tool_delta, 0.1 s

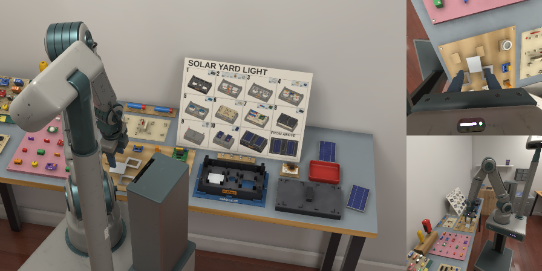R -235 1385 1362, 3 99 13, 31 -13 94, 49. Base. Camera 1453, 2 69 73, 100 -3 0

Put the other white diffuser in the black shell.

R502500518497500490500 B500500500
